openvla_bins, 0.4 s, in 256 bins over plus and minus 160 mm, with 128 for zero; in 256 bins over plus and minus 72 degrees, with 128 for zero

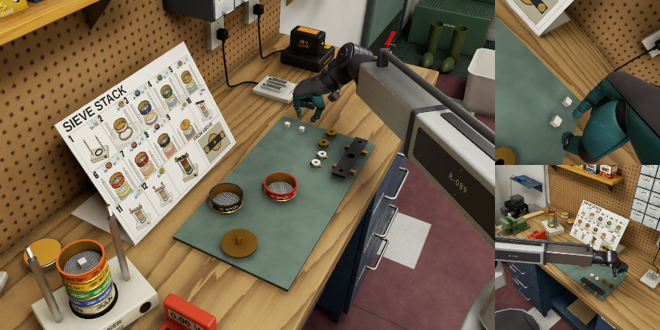R 162 -135 1312, 7 69 72, -88 -30 36, 9, tips 15 28 122, 15 67 123, 6 36 87, -9 31 79, -18 32 71. Base. Camera 794, 0 -77 -64

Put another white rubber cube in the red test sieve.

122 137 132 129 130 130 24 128 128 128 128 128 128 128 128 128 128 128 128 128 128 128 128 128 128
